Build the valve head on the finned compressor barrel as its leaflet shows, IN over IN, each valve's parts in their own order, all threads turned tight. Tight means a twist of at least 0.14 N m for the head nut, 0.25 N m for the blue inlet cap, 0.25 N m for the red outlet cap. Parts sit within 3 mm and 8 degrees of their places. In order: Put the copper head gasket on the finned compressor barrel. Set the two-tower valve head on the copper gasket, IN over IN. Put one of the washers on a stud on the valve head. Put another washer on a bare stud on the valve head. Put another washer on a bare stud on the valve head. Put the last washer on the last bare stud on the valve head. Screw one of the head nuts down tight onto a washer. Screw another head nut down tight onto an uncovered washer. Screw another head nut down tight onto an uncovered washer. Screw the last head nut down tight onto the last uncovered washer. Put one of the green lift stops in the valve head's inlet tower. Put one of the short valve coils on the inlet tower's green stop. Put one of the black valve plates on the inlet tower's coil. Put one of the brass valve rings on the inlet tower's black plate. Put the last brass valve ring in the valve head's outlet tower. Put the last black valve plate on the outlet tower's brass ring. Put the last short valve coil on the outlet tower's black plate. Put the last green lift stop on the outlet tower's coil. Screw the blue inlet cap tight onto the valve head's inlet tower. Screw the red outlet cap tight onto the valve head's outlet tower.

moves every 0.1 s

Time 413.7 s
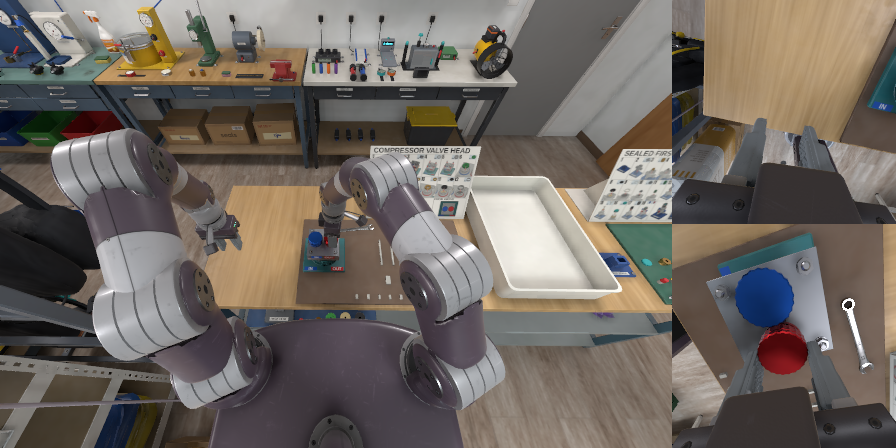C555 R495680363499600500512500599049e517571321 L418664345500600501600500503038e434550306 E500555

R499500495500547500500
R499500496500547500500
R498500496500544500500
R499500497500527500500
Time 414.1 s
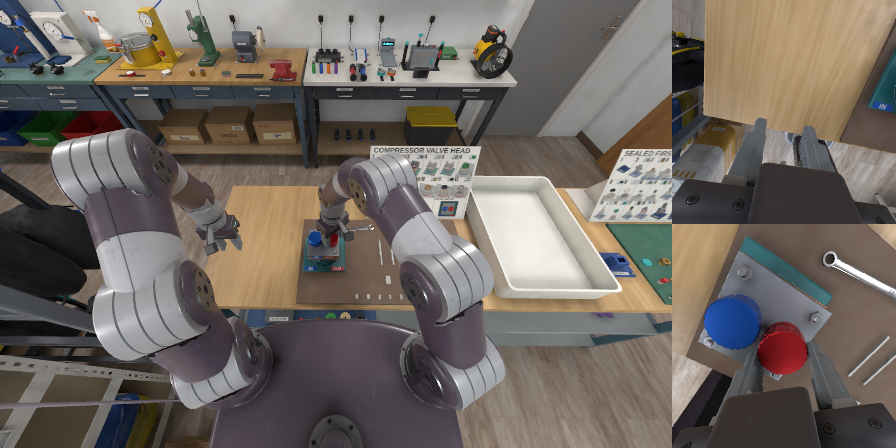C555 R494680361499600500580500561049e516571320 L418664345500600501600500503038e434550306 E500555

hold
R501499499500501500500
hold
R501499499500499500510
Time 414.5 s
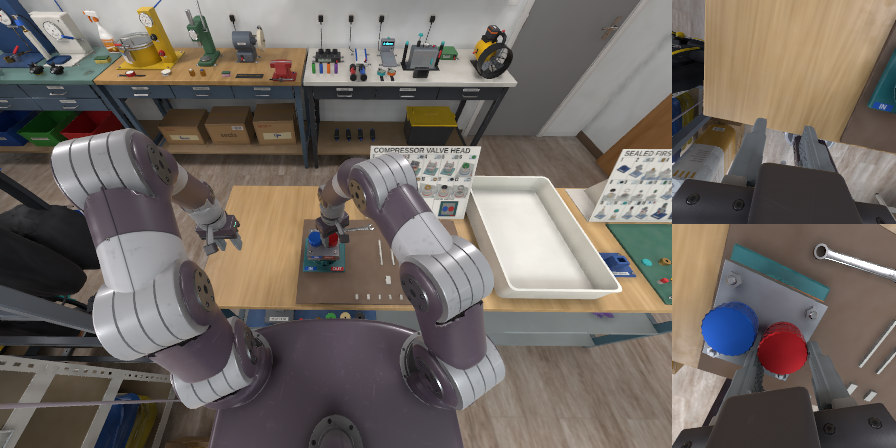C555 R494680361499600500584500555049e516570320 L418664345500600501600500503038e434550306 E500555

R501499499500494500505
R502499500500487500500
R503499501500473500500
R503500501500459500500
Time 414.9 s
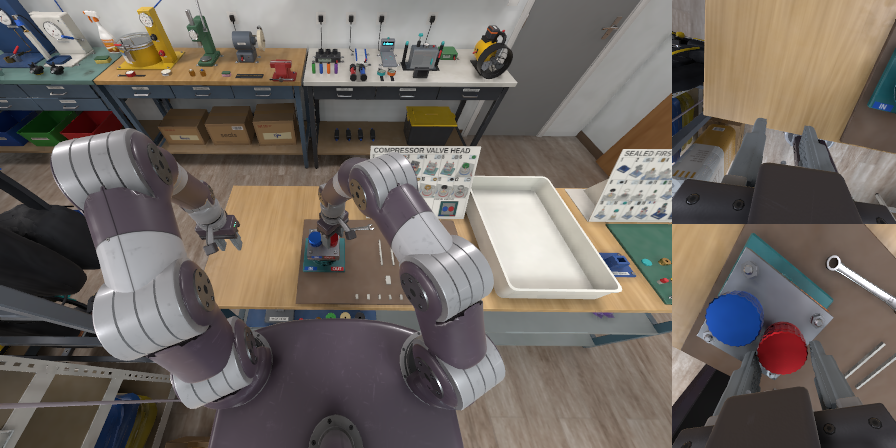C555 R495680362500600500562500578054e516571320 L418664345500600501600500503038e434550306 E500555

R503500502500453500500
R502499503500453501500
R501499503500454501500
R501499502501453500500
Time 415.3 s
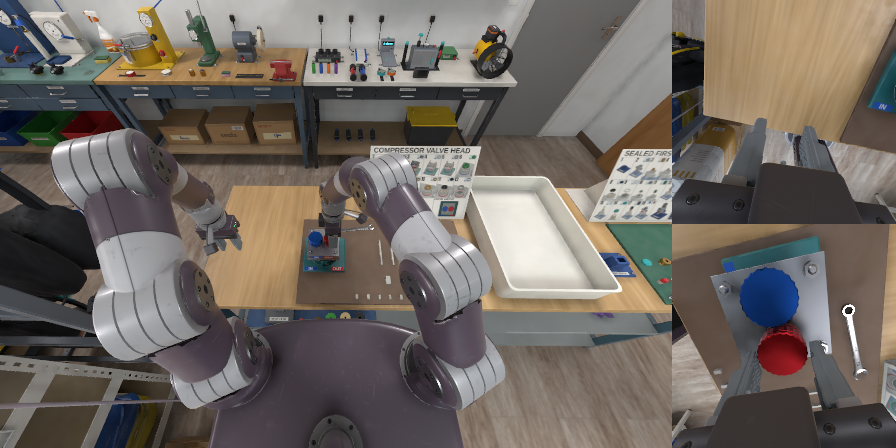C555 R495680363499600499504501600054e517572321 L418664345500600501600500503038e434550306 E500555

R501499502501453500500
R500499502500453501500
R499499502500453501500
R499499502500457500500
